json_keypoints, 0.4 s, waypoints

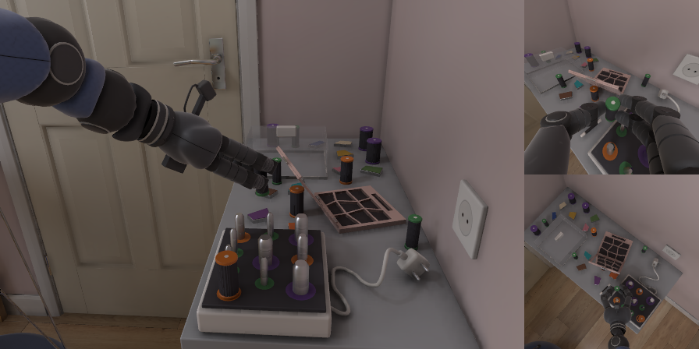R 811 -167 165, 68 47 -56, 56 -83 0, 15, tips 0 -20 176, 15 19 178, -15 18 178. Base. Camera 833 -799 441, -2 91 -41, 100 0 -3
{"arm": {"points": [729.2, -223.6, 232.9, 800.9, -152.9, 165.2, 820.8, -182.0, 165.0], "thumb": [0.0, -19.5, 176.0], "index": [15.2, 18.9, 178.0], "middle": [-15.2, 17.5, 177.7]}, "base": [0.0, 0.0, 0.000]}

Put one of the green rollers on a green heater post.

{"arm": {"points": [729.2, -351.6, 234.4, 813.5, -299.6, 165.9, 822.3, -318.0, 165.8], "thumb": [0.0, -10.9, 172.7], "index": [15.2, 12.4, 175.7], "middle": [-15.2, 12.0, 175.1]}, "base": [0.0, 0.1, 0.000]}
